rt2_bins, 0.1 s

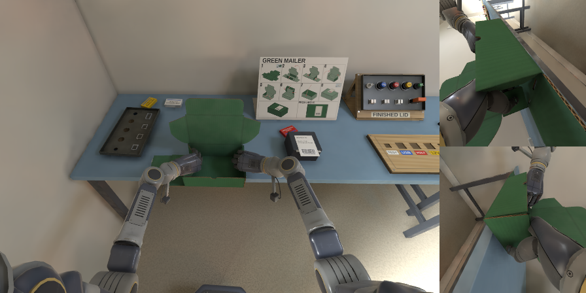R 603 -59 827, 64 14 -75, -2 99 17, 10, tips 16 37 123, 21 62 124, 4 63 124, -12 64 121, -28 66 109. L 613 149 837, 87 9 -49, -10 100 1, 0, tips 16 -41 123, 21 -55 125, 4 -51 126, -13 -49 122, -28 -48 109. Base. Camera 106 4 1503, 66 4 -75, 6 -100 0

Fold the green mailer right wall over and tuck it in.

0 128 128 128 128 128 128 255 128 128 128 128 128 128 128 128 128 128 127 128 128 128 128 128 128 128 128 128 128 255 128 128 128 128 128 128 128 128 128 128 128 128 128 128 128 128 128 128
